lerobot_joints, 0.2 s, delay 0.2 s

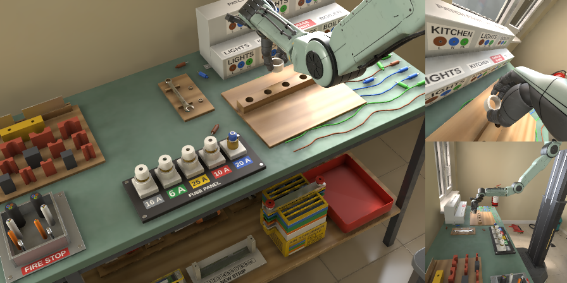R joints 4 29 55 -36 -71 74, 707 -146 89, 0 0 -100, 34 -94 0, 36, tips 19 28 149, 31 82 150, 8 84 150, -13 51 67. Torso joints 832. Base. Camera -283 536 975, 64 -29 -71, -47 -88 -6
{"j1.pos": 3.8, "j2.pos": 29.4, "j3.pos": 54.6, "j4.pos": -35.6, "j5.pos": -71.2, "j6.pos": 74.3, "grip.pos": 32, "thumb_x.pos": 18.7, "thumb_y.pos": 27.8, "thumb_z.pos": 148.6, "index_x.pos": 31.4, "index_y.pos": 82.5, "index_z.pos": 150.2, "middle_x.pos": 7.7, "middle_y.pos": 84.0, "middle_z.pos": 149.6, "ring_x.pos": -13.4, "ring_y.pos": 51.2, "ring_z.pos": 67.4, "t1.pos": 832.2, "forward.pos": 0.0, "left.pos": 0.0, "turn_left.pos": 0.0}

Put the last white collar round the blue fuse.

{"j1.pos": 1.3, "j2.pos": 20.9, "j3.pos": 77.0, "j4.pos": -31.8, "j5.pos": -78.8, "j6.pos": 60.0, "grip.pos": 19, "thumb_x.pos": 19.4, "thumb_y.pos": 37.4, "thumb_z.pos": 147.3, "index_x.pos": 30.6, "index_y.pos": 76.8, "index_z.pos": 149.0, "middle_x.pos": 8.4, "middle_y.pos": 80.7, "middle_z.pos": 148.7, "ring_x.pos": -13.4, "ring_y.pos": 51.0, "ring_z.pos": 67.8, "t1.pos": 832.2, "forward.pos": -0.1, "left.pos": 0.0, "turn_left.pos": 0.0}
